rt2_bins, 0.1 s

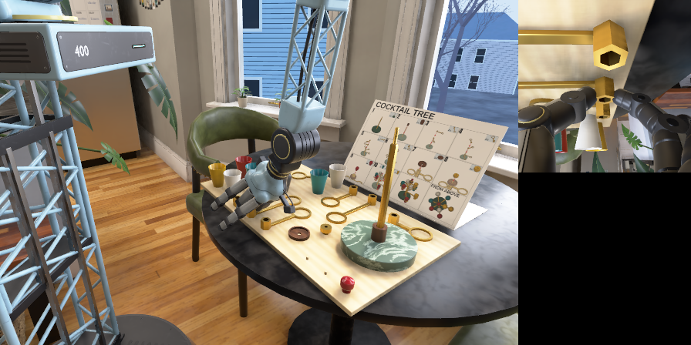R 411 239 42, -41 38 -83, -75 -65 7, 17, tips 0 -21 174, 30 106 171, 0 19 177, -30 106 171. Base. Camera 531 -562 513, -11 91 -41, 99 12 -1

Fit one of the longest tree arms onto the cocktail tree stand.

0 128 128 133 128 128 128 251 128 128 128 128 127 128 128 128 128 128 127 129 128 128 128
